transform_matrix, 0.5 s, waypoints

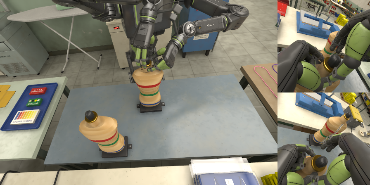R 424 -115 361, 1 -1 -100, 74 -67 2, 67, tips 14 6 124, 24 87 125, 6 90 125, -10 41 60, -22 40 55. L 425 -106 324, -17 -88 -45, -98 19 0, 20, tips 16 -23 124, 16 -73 125, 6 -45 63, -10 -43 56, -22 -42 51. Base. Camera 881 -232 738, -62 8 -78, 27 96 -11
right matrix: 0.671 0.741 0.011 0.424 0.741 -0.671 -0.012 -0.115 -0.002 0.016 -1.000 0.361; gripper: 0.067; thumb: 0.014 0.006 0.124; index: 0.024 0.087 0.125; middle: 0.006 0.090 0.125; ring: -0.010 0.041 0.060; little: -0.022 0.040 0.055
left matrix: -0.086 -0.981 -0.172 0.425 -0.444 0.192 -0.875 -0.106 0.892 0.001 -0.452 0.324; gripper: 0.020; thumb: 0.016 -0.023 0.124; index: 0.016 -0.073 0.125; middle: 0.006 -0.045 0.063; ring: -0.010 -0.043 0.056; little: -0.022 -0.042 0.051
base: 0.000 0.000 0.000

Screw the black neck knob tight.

right matrix: 0.526 0.850 0.012 0.414 0.850 -0.526 -0.011 -0.153 -0.003 0.016 -1.000 0.416; gripper: 0.071; thumb: 0.014 0.003 0.124; index: 0.024 0.089 0.125; middle: 0.007 0.090 0.125; ring: -0.010 0.041 0.066; little: -0.021 0.040 0.058
left matrix: -0.081 -0.983 -0.165 0.424 -0.444 0.184 -0.877 -0.106 0.892 0.002 -0.451 0.324; gripper: 0.006; thumb: 0.020 -0.043 0.119; index: 0.018 -0.050 0.119; middle: 0.006 -0.045 0.062; ring: -0.011 -0.042 0.056; little: -0.022 -0.042 0.050
base: 0.000 -0.001 0.000
